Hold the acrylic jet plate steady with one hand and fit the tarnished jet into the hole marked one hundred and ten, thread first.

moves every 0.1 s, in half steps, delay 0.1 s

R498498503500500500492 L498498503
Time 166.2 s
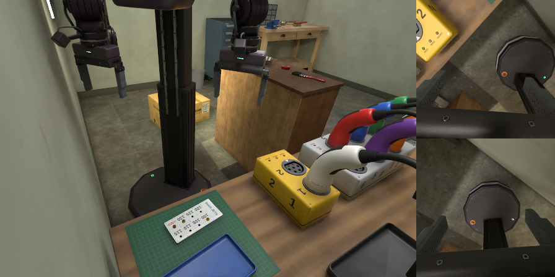C533 R426563399500600500406500535110e398541479 L520560391500600500406500534110e568450430

R503500495496498500500 L497498501
R511502483491496499475 L496498495499502502495
R522502469484494499500 L494496487496506502500
R533502452476492501460 L493496481496508502491
R540502442471488500469 L490494475497510505500
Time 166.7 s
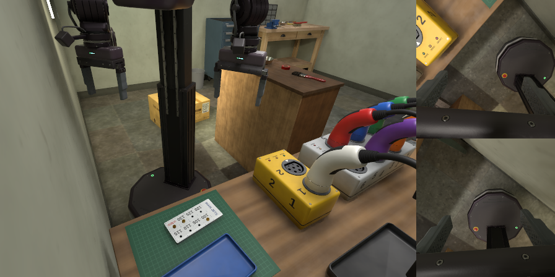C533 R430563393500600491405503531089e398541477 L519560389499600499407499537101e568451430

R545500438469486499462 L486494470496512507494
R549496439468484498500 L483492463494512506500
R550494442469482497471 L482492458494514506495
R550492444470480495500 L483492456491516506500
R554490447469480492486 L482490458491516506495
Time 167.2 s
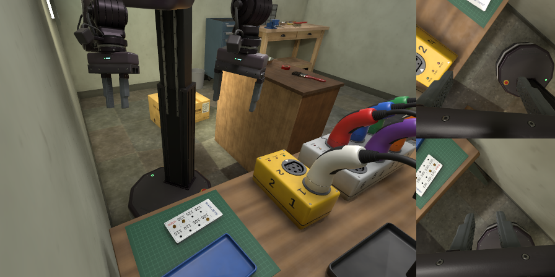C533 R443563376505593464402511514024e394539470 L515559378492600495413496548090e568456428

R550488452472478492500 L482490458491516506500
R548486455472476492500 L482490458491516506500
R543484459472476492500 L483490456491516506500
R538482463474476493500 L483488456491516506500
R534480465473476494500 L482488458491514506500
